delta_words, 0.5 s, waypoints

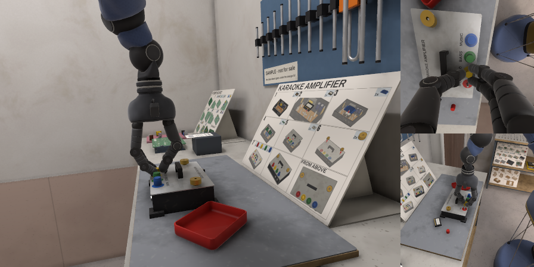R -119 166 593, -1 100 0, -98 -1 -21, 3, tips 0 -14 177, 15 11 178, -15 12 179. Base. Camera 252, -1 16 99, 100 7 0

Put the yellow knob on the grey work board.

R up 5 close 3t500514494i500489495m500488495 B500500500
